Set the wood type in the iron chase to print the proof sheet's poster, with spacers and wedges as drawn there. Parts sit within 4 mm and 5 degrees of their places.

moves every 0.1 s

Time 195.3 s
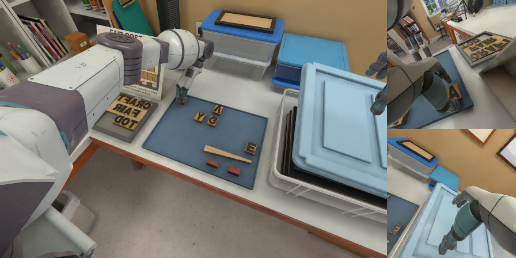C553 R608572332500600501548499588119t521486652i530630654m506630655e659565224 L486665424482598502535504594037t521482653i522402655m509446593e452575362

L499509497
L499504497501500500500
hold
hold
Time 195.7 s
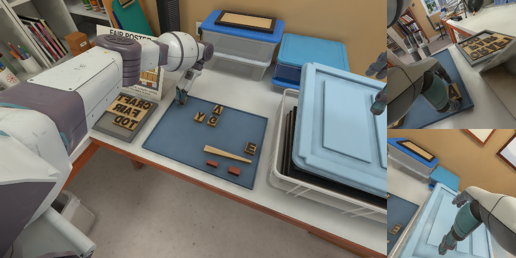C553 R608572332500600501548499588119t521486652i530630654m506630655e659565224 L486667423482598503535503594037t521482653i522402655m509446593e451577362

L500500500
Lt500498500i500502500
Lt500495500i500505500
Li500505500
Lt500495500i500506500
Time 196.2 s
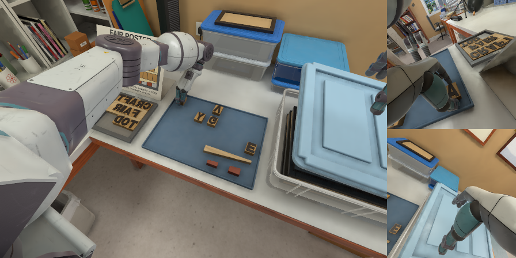C553 R608572332500600501548499588119t521486652i530630654m506630655e659565224 L486668423482598503535503594031t521478653i522407655m509446593e451577362

Lt500496500i500506500
Lt500501500
Lt501497499i501505499m500500499
Lt501492498i501508498m500500496
L500499500t501487498i501511498
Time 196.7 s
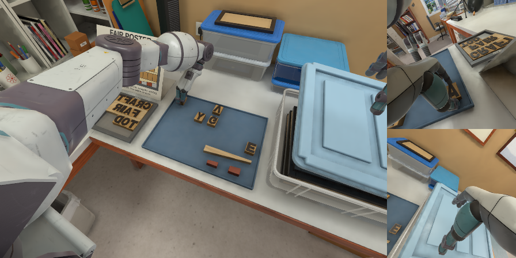C553 R608572332500600501548499588119t521486652i530630654m506630655e659565224 L486667423482598503535503594029t521478653i522410655m509446592e451577362

L500489500501500500500i501510498m500500496
L499478498t501487498i502511498m500500496e483484504
L495470491501500499500m500500496e470479504
L490470481501498499500m500500496
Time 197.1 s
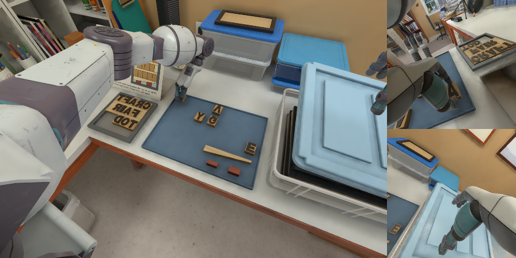C553 R608572331500600501548499588119t521486652i530630654m506630655e659565224 L485661422482598505535502594028t522476653i522410655m509446587e443571363

L480476471499491500500
L469487464497482500500m500500496
L462496472497470500500e443500488
L460499485498460500500m500500496e446499485
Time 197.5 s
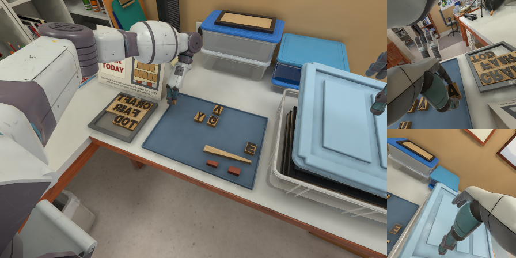C553 R608572332500600501548499588119t521486652i530630654m506630655e659565224 L474653409481598500511502599028t522476653i523410655m509446582e420568360

L460501491498456499500e447499482
L460501492499456499500m500499498e443499478
L460499493499456499500e441496474
L459501493499456499500e439494469
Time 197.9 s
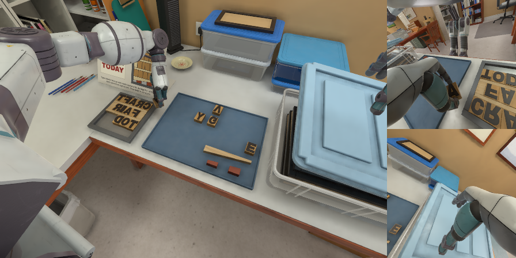C553 R608572332500600501548499588119t521486652i530630654m506630655e659565224 L458653404485598488449502586028t522476653i523410655m509445579e397567351

L459500493500456498500e438489464
L459501493500456498500e439486460
L459500493500455499500e441482456
L459501491500455499500e444479454
